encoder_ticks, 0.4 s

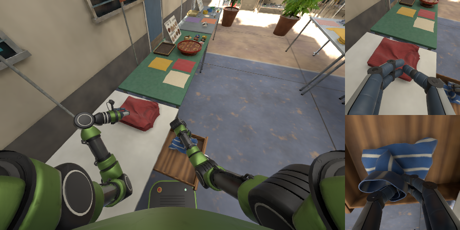R joints -25 13 73 -30 -111 -48, 485 -95 769, 5 0 -100, 35 94 2, 0, tips 0 -4 145, 12 6 147, -12 6 147. L joints 30 2 129 63 -105 68, 536 302 1095, 76 -8 -64, -10 -99 0, 0, tips 0 9 143, 12 -5 147, -12 -5 147. Torso joints 673. Base. Head 0 55. Camera 105 1 1668, 57 0 -82, 0 -100 0
1767,2194,2877,1703,786,1497,0,0,-4,145,12,6,147,-12,6,147,2390,2075,3514,2770,859,2818,0,0,9,143,12,-5,147,-12,-5,147,673,0,0,2048,2048,2674

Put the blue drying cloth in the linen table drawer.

1752,2258,2725,1732,835,1542,0,0,28,122,12,-22,131,-12,-21,131,2391,2075,3514,2770,859,2818,0,0,-18,126,12,17,134,-12,17,134,673,0,0,2048,2048,2672
